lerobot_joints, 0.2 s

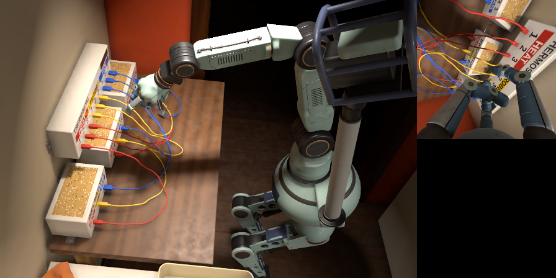R joints -10 -1 92 -14 43 21, 553 61 262, 58 -3 -81, 81 -6 58, 31, tips 0 29 102, 18 10 146, -18 10 147. Torso joints 148. Base. Camera 345 938 1129, -2 -67 -74, -100 -5 7
{"j1.pos": -10.5, "j2.pos": -1.0, "j3.pos": 92.4, "j4.pos": -13.7, "j5.pos": 43.2, "j6.pos": 20.5, "grip.pos": 22, "thumb_x.pos": 0.0, "thumb_y.pos": 28.6, "thumb_z.pos": 102.4, "index_x.pos": 18.2, "index_y.pos": 10.1, "index_z.pos": 146.5, "middle_x.pos": -18.0, "middle_y.pos": 10.4, "middle_z.pos": 146.8, "t1.pos": 147.6, "forward.pos": 0.0, "left.pos": 0.0, "turn_left.pos": 0.0}

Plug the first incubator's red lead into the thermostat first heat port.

{"j1.pos": -6.0, "j2.pos": -6.3, "j3.pos": 97.1, "j4.pos": -9.2, "j5.pos": 43.4, "j6.pos": 14.2, "grip.pos": 22, "thumb_x.pos": 0.0, "thumb_y.pos": 28.5, "thumb_z.pos": 102.5, "index_x.pos": 18.6, "index_y.pos": 9.8, "index_z.pos": 146.5, "middle_x.pos": -18.0, "middle_y.pos": 10.5, "middle_z.pos": 146.7, "t1.pos": 147.6, "forward.pos": 0.0, "left.pos": 0.0, "turn_left.pos": 0.0}
